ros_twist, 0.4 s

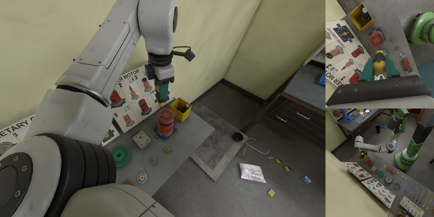R 833 160 345, 0 0 -100, -96 -29 0, 31. Base. Head -6 52. Camera 517 187 651, 61 -6 -79, -10 -99 0

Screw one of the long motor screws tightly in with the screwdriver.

twist: {linear: {x: -0.002, y: 0.002, z: -0.001}, angular: {x: 0.00, y: 0.00, z: -2.12}}
gripper: {position: 0.021}
cmd_vel: {linear: {x: 0.000, y: 0.000}, angular: {z: 0.000}}
head: {pan: 0.00, tilt: 0.00}
